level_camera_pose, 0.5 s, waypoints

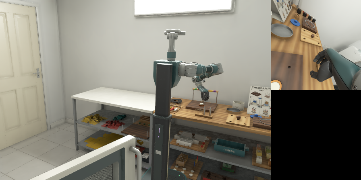R 715 581 2039, 4 100 -5, 53 -6 -85, 33, tips 15 23 125, 22 71 126, 4 71 125, -12 71 122, -28 73 109. Base. Camera 1523, 0 23 97, 100 -1 0
R679645760504600495553494415033t500500500i500500500m500500500r500500500l500500500 B500500500

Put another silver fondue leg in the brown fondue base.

R670647728501600493505493400032i500499500r500501500
